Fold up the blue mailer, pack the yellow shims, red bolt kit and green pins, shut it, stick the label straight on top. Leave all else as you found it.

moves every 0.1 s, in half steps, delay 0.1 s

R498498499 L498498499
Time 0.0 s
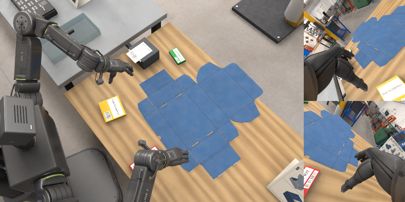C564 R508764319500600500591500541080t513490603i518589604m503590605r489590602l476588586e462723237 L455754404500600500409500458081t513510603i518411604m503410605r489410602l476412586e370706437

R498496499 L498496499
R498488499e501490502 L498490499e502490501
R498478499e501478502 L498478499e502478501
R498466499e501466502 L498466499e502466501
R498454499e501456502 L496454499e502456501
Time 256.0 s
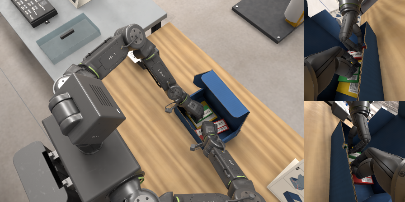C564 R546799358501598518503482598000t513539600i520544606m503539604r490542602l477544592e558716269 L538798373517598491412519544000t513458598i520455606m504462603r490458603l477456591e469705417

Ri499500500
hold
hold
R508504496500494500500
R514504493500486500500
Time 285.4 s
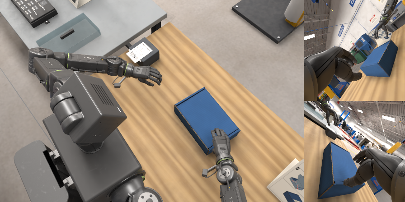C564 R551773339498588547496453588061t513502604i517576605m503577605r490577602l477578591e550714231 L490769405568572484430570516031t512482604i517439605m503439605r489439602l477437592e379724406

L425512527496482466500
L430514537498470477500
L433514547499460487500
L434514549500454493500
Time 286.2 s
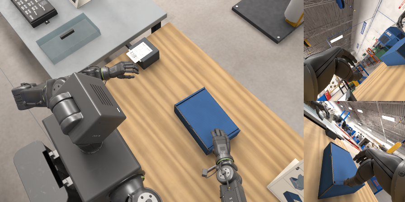C564 R551773339498588547496453588061t513502604i517576605m503577605r490577602l477578591e550714231 L466773421582555515446584492031t512482604i517439605m503439605r489439602l477437592e366737374

L439512553502450494500
L440512554502450494500
L440512554502452494500
L447520554501454496500
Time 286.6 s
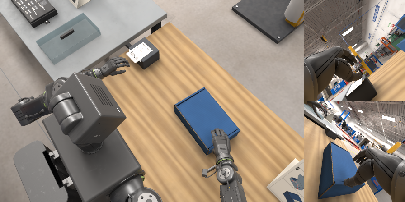C564 R551773339498588547496453588061t513502604i517576605m503577605r490577602l477578591e550714231 L455775431576552539453585478031t512482604i517439605m503439605r489439602l477437592e367742360

L461536551501460496500
L489550553501468496500
L527564557
L548562554
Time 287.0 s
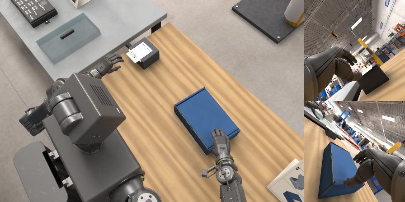C564 R551773338498588547496453588061t513502604i517576605m503577605r490577602l477578591e550714231 L449782441567550555461586469031t512482604i517439605m503439605r489439602l477437592e374750353

L541542537
hold
R498498499
hold
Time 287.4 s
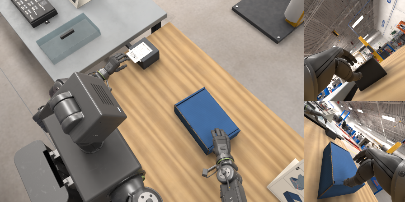C564 R551774339498588547496453588061t513502604i517576605m503577605r490577602l477578591e550714231 L455789447566550556462587468031t512482604i517439605m503439605r489439602l477437592e383756358

hold
L510498507
L519500515
L523500520
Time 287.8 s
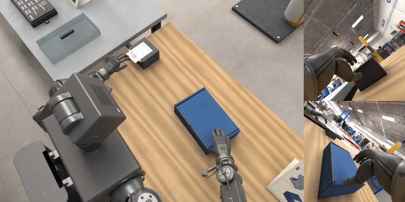C564 R551773339498588547496453588061t513502604i517576605m503577605r490577602l477578591e550714231 L455789447566550556462586468031t512482604i517439605m503439605r489439602l477437592e383757359

L524498521
L524498521
L524498518
L516498513
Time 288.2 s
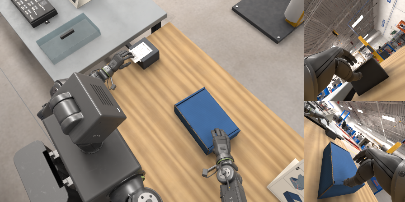C564 R551773339498588547496453588061t513502604i517576605m503577605r490577602l477578591e550714231 L460789451566550556462586468031t512482604i517439605m503439605r489439602l477437592e386758362

hold
hold
L500500500
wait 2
Lt500496500i500504500m500504500r500505500l500504500
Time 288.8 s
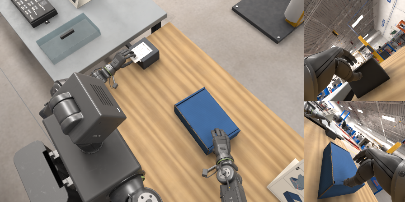C564 R551773339498588547496453588061t513502604i517576605m503577605r490577602l477578591e550714231 L462789453566550556462586468031t512482604i517439605m503439605r489439602l477437592e387759364

L498498499
Lt500496500i500504500m500504500r500505500l500504500
Lt500496500i500504500m500504500r500505500l500505500
Li500504500m500504500r500505500
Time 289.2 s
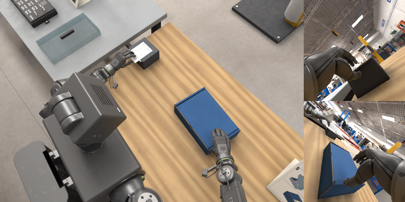C564 R551773339498588547496453588061t513502604i517576605m503577605r490577602l477578591e550714231 L462789453566550556462586468023t513479604i517443605m503443605r489444602l477441592e387759364

Lt500497500i500504500m500504500r500505500l500505500
Lt500497500i500505500m500504500r500505500l500505500
Lt500496500i500505500m500504500r500505500l500505500
Lt500496500i500505500m500504500r500505500l500506500
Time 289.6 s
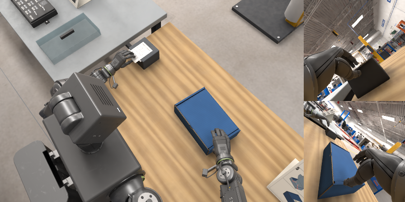C564 R551773339498588547496453588061t513502604i517576605m503577605r490577602l477578591e550714231 L462789453566550556462586468014t513475604i517448605m504448605r489450602l477447592e387759364

Lt500496500i500505500m500504500r500505500l500506500
Lt500496500i500505500m500504500r500505500l500506500
Lt500496500i500505500m500505500r500504500l500505500
Lt500496500i500505500m500505500
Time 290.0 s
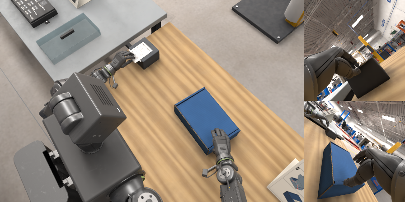C564 R551773339498588547496453588061t513502604i517576605m503577605r490577602l477578591e550714231 L462789453566550556462586468004t513470604i517454606m504453605r489456602l477454592e387759364

Lt500496500i500501500m500505500
Lt500497499i500503499m500500499r500504500l500503500
Lt501490496i500507497m500502498l500503500
Lt502483493i499508496m500503497
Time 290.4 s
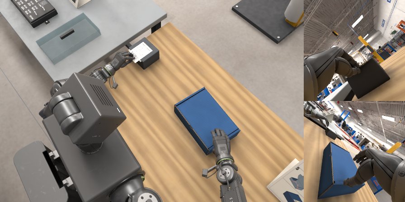C564 R551773339498588547496453588061t513502604i517576605m503577605r490577602l477578591e550714231 L462788453566550556462587468001t513469605i517457606m503455605r489458603l477457592e387759364

Lt502482492i499508496m500504498r501504498
Lt502481493i499509497m500504499r501505498l500502500
hold
hold
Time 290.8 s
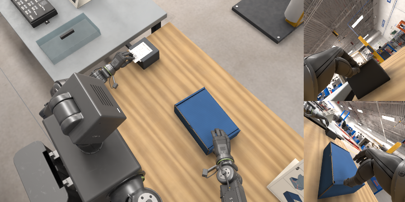C564 R551773339498588547496453588061t513502604i517576605m503577605r490577602l477578591e550714231 L462788453566550557462587468000t513468604i517458605m503457604r488459603l477460592e387759364

hold
Li499510496r502506497
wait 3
L488498492
L479488484498498499500
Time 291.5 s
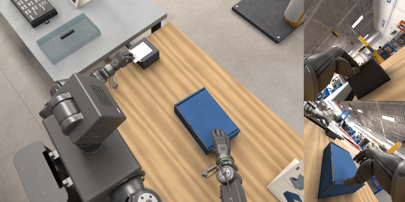C564 R551773338498588547496453588061t513502604i517576605m503577605r490577602l477578591e550714231 L462788452566550557462587468000t512468604i517457606m503457605r489459603l477461592e387759364

L467474473
L457456464499498497500t502485493m501505497
L453442459502500494500t502485493i500511495m501503498r501503499
L458436465503500495500
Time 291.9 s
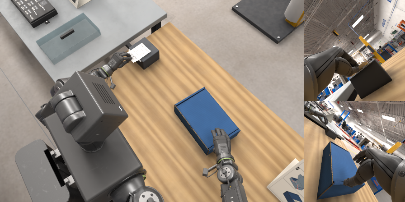C564 R551773339498588547496453588061t513502604i517576605m503577605r490577602l477578591e550714231 L458785449565550557462587468000t513465604i517457606m503458604r489461602l477461592e383757360

L471420476
L481398485
L488380489
L491378492
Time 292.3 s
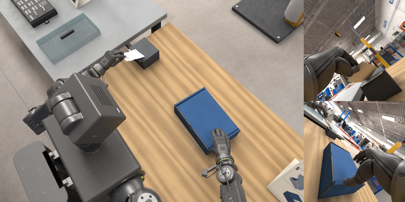C564 R551773339498588547496453588061t513502604i517576605m503577605r490577602l477578591e550714231 L452771445566548558464588468000t513465603i518457606m504458604r489461602l477461592e375751354

L494412494
L498452496
L499484497
Lt500491496i499510496m499500500r500501500
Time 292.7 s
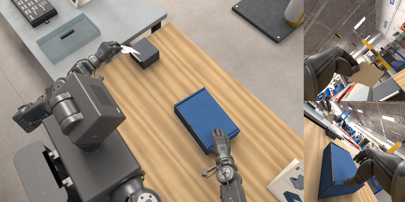C564 R551773339498588547496453588061t513502604i517576605m503577605r490577602l477578591e550714231 L451756444566548557464588468000t513465603i518457606m504458604r489461602l477461592e369744354

L498498499501500498500
hold
Lm500501500
Le488486514
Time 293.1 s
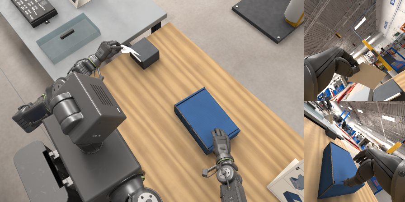C564 R551773339498588547496453588061t513502604i517576605m503577605r490577602l477578591e550714231 L451755444567547558464588469000t513466603i518457605m503457604r489461603l477461592e369745354

Le477472523
Le472464532
Le472460534
Le471454541
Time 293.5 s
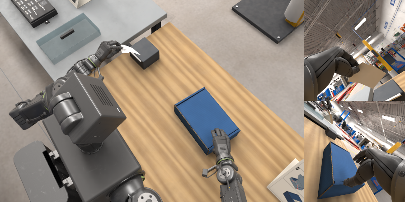C564 R551773339498588547496453588061t513502604i517576605m503577605r490577602l477578591e550714231 L451755444567547558464588469000t513466603i518457605m503458604r489461603l477461592e366741357

Le471448548
Le472440556
Le473430566
R504496508496498499500t500504500i500496500m500496500r500497500l500496501 L508502491500500500500e481438564
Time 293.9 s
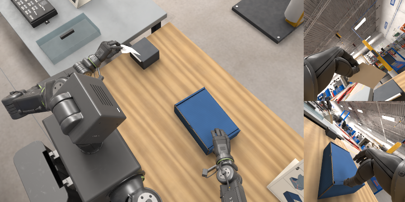C564 R551773339498588547496453588061t513502604i517576605m503577605r490577602l477578591e550714231 L451755444567547557464588469000t513466603i518457605m503458604r489461603l477461592e361732365

R523488530487490498500t500505500i500495500m500495500r500496500l500495501e529474543 L540504462502502501500e500484533
R544478553478484497500t500505500m500495500r500496500l500495501 L573508433505502503500e518538491
R558472568472480496500t500505500i501495500m500495500r500496500l499498499 L595508414508504503500t501489496e537578459
R564468574470478495500t500505500i500495500m500495500r500495500 L604506406508506503500t501487496i498510496e549594444
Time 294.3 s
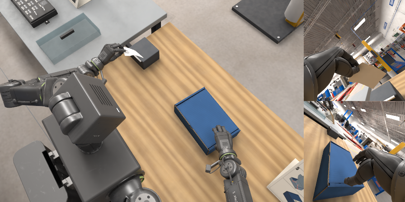C564 R554772343496591541491458591053t513506604i517572605m503572605r490573602l478570593e554711237 L457756439567547558464588470000t513466603i518457605m503458604r489461603l477461592e360728371

R563466575468478493500i500495500m500495500 L606506402506508502500t501485494i498511495m501501499e560598434
R554468570472480496500t500504500i500495500m500495500r500495500l500498499 L607504401506508502500t501484494i499512495m501502499r501502499e570596427
R534476547481486497500t500504500i500495500m500495500r500495500l500495500 L607504401506508502500e581590422
Rt500504500i500495500m500495500r500495500l500494500 L607504401508508503500e587582419
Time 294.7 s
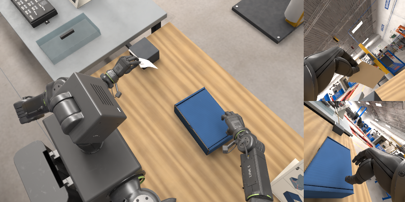C564 R565767355494597524478476594043t513511604i517566605m503566605r490568602l477570591e560706255 L474758423567546558461589475000t513465604i517457606m504458604r489461603l477461592e370745359

Rt500504500i500495500m500495500r500495500l500494500 L607504400508508503500i496510495m500505498r500503499e593570418
Rt500504500i500495500m500495500r500495500l500494500 L607502400508508503500t502491496m500508497r500502499e597558418
Rt500504500i500495500m500494500r500494500l500494500 L607504400505508503500t505490496m500509496e597546423
Rt500504500i500495500m500495500r500494500l500494500 L609506402505508503500i497508496m501511495e594536430
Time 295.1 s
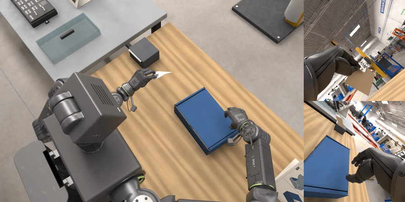C564 R567766358494598520475480595032t513515605i517560605m503560605r490562602l477562591e560705260 L493759406568545558459589480000t510460602i519462604m503455606r490464602l477461592e385758345

Rt500504500i500495500m500494500r500494500l500495500 L607506403506508502500t507489495e589530442
Rt500505500i500495500m500494500r500494500l500495500 L607506403506508502500e583524459
Rt499505500i500495500m500494500r500494500l500495500 L606504402508508503500t507488495i496508496e577522479
Rt499505500i500495500m500494500r500494500l500495500 L606504402508508503500e574520497
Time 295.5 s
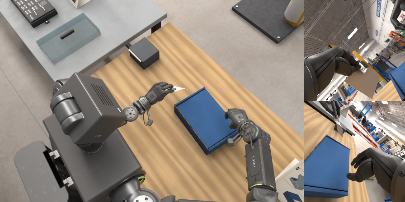C564 R567766358494598520475480595021t513520605i517554605m503553606r490555603l476556592e560705260 L511760390569544557457589485000t511461602i520464603m505456606r490464601l477461592e401763334

Rt500505500i500495500m500494500r500494500l500495500 L606506402507508504500e573522513
Rt500505500i500494500m500494500r500494500l501495500 L606508402505508503500t508488495i498507497m499511494e579522526
Rt500505500i500494500m500494500r500494500l501495500 L606508402505508503500e585522535
Rt500505500i500494500r500495499l500495500 L595506412505508503500t510487495i500505498e582516535
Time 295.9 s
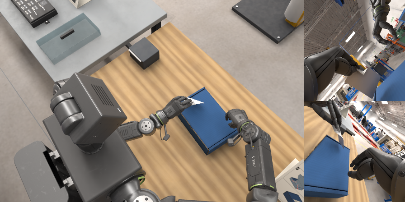C564 R567766358494598520475480595008t513526605i517548606m503546606r490547603l476549592e560705259 L529762374570543557454588490000t510461603i517463604m505456607r490464601l477461592e413767335

Rt500505500l500496500 L561504440e557510526
Rt500506500 Lt512487494i500504498m500512493
Rt500506500r500499500 Li499506497
Ri500498499m500499499 Lt510490497i498505498m500511494
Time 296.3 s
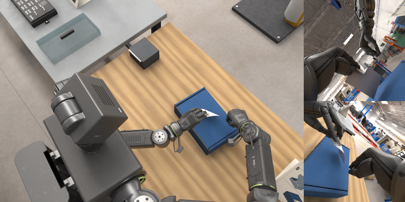C564 R567766358494598520475480595000t513532605i517543606m503542606r490543602l477544592e560705259 L542763362571543556453588493000t510461603i518463604m504456606r490464602l477461592e424769340

Rt501512495i499493497m500497498 Lt509492497i499504498m502508495r500499500
Rt502517493i499490496m500495498 L500498500i498504498
Rt502512495i499493497m500497498 Li499504498
Rt501502499i500497499m500499500 L499500502504504501500m503508495
